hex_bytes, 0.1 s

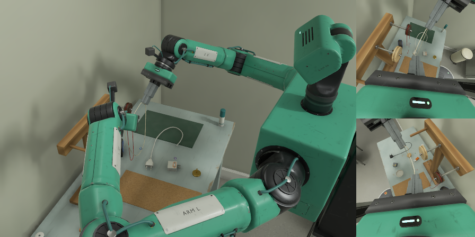R -89 696 950, -45 68 -58, -79 -1 61, 0. L -140 697 830, 12 68 72, 99 0 -16, 0. Base. Camera 1882, 2 63 78, 100 -3 0

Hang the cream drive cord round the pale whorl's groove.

7FD8017FC800800800FA3804801803800800800FAA7EB876842
